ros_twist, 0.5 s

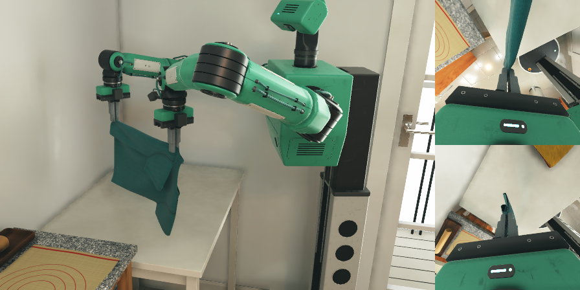R 698 -169 1153, 0 0 -100, -81 -59 0, 4. L 467 148 1151, 0 1 -100, -80 -59 -1, 4. Base. Camera 405 1394 1586, -5 -95 -32, -100 5 3

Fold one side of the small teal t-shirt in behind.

right_twist: {linear: {x: 0.036, y: 0.165, z: -0.003}, angular: {x: -0.01, y: -0.01, z: 0.51}}
right_gripper: {position: 0.003}
left_twist: {linear: {x: -0.102, y: 0.029, z: -0.002}, angular: {x: -0.01, y: -0.01, z: 0.50}}
left_gripper: {position: 0.001}
cmd_vel: {linear: {x: 0.000, y: 0.000}, angular: {z: 0.000}}
